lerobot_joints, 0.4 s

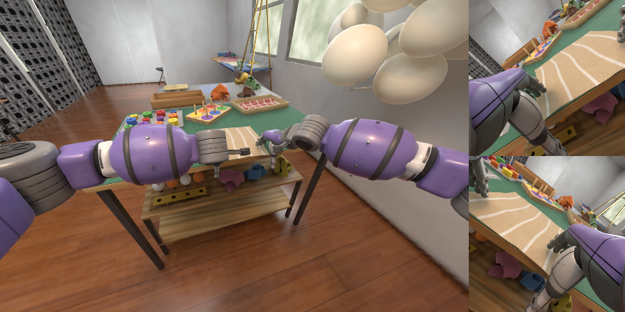R joints 117 42 -86 90 -128 42 -139, 696 -118 9, 23 10 -97, 90 35 25, 96, tips 15 -12 123, 21 106 124, 4 106 125, -12 107 121. L joints 119 28 -91 100 31 -86 91, 650 73 8, 24 6 -97, -93 -26 -25, 96, tips 15 12 123, 21 -106 124, 4 -106 125, -12 -106 122. Torso joints 245. Base. Head 0 37. Camera 220 0 360, 80 0 -60, 0 -100 0
{"right_j1.pos": 117.2, "right_j2.pos": 42.0, "right_j3.pos": -86.4, "right_j4.pos": 89.5, "right_j5.pos": -127.9, "right_j6.pos": 42.4, "right_j7.pos": -139.3, "right_grip.pos": 100, "right_thumb_x.pos": 15.4, "right_thumb_y.pos": -12.4, "right_thumb_z.pos": 123.0, "right_index_x.pos": 21.2, "right_index_y.pos": 105.8, "right_index_z.pos": 124.1, "right_middle_x.pos": 4.1, "right_middle_y.pos": 106.4, "right_middle_z.pos": 125.0, "right_ring_x.pos": -12.3, "right_ring_y.pos": 106.6, "right_ring_z.pos": 121.4, "left_j1.pos": 119.5, "left_j2.pos": 27.9, "left_j3.pos": -91.3, "left_j4.pos": 99.6, "left_j5.pos": 30.7, "left_j6.pos": -85.6, "left_j7.pos": 91.4, "left_grip.pos": 100, "left_thumb_x.pos": 14.6, "left_thumb_y.pos": 11.8, "left_thumb_z.pos": 122.8, "left_index_x.pos": 21.1, "left_index_y.pos": -105.6, "left_index_z.pos": 123.8, "left_middle_x.pos": 4.4, "left_middle_y.pos": -106.2, "left_middle_z.pos": 125.1, "left_ring_x.pos": -12.4, "left_ring_y.pos": -106.2, "left_ring_z.pos": 122.1, "t1.pos": 245.0, "forward.pos": 0.0, "left.pos": 0.0, "turn_left.pos": 0.0, "pan.pos": 0.0, "tilt.pos": 37.2}

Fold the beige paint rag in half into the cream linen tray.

{"right_j1.pos": 116.2, "right_j2.pos": 41.2, "right_j3.pos": -86.6, "right_j4.pos": 87.9, "right_j5.pos": -128.7, "right_j6.pos": 41.2, "right_j7.pos": -139.4, "right_grip.pos": 100, "right_thumb_x.pos": 15.5, "right_thumb_y.pos": -12.7, "right_thumb_z.pos": 122.8, "right_index_x.pos": 21.4, "right_index_y.pos": 105.3, "right_index_z.pos": 124.0, "right_middle_x.pos": 4.1, "right_middle_y.pos": 105.9, "right_middle_z.pos": 125.7, "right_ring_x.pos": -12.3, "right_ring_y.pos": 106.8, "right_ring_z.pos": 121.3, "left_j1.pos": 118.4, "left_j2.pos": 27.7, "left_j3.pos": -91.6, "left_j4.pos": 98.3, "left_j5.pos": 29.5, "left_j6.pos": -84.3, "left_j7.pos": 91.5, "left_grip.pos": 100, "left_thumb_x.pos": 14.7, "left_thumb_y.pos": 11.9, "left_thumb_z.pos": 122.8, "left_index_x.pos": 20.6, "left_index_y.pos": -105.7, "left_index_z.pos": 123.7, "left_middle_x.pos": 4.4, "left_middle_y.pos": -106.2, "left_middle_z.pos": 125.1, "left_ring_x.pos": -12.4, "left_ring_y.pos": -106.4, "left_ring_z.pos": 122.0, "t1.pos": 245.0, "forward.pos": -0.1, "left.pos": 0.0, "turn_left.pos": 0.0, "pan.pos": 0.1, "tilt.pos": 37.2}
